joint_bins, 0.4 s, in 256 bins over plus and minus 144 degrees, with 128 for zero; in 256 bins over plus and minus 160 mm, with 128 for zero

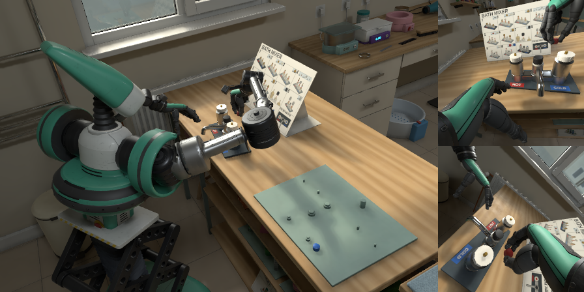R joints 125 52 -109 91 118 -52 -24, 597 -166 155, 2 3 -100, 58 81 3, 13, tips 14 31 124, 23 58 125, 6 60 125, -10 43 56, -22 42 51. L joints 45 36 -31 117 50 -72 42, 529 54 73, -6 -46 -89, -97 23 -5, 96, tips 15 12 123, 21 -106 124, 4 -106 125, -13 -107 122, -28 -104 102. Torso joints 172. Base. Camera -527 -834 927, 67 47 -58, 51 -85 -10

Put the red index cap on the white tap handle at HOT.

125 114 132 115 131 126 126 1 128 128 128 128 128 128 128 128 128 128 128 128 128 128 128 128 128 128 128 128 128 128 255 128 128 128 128 128 128 128 128 128 128 128 128 128 128 128 128 128 128 128
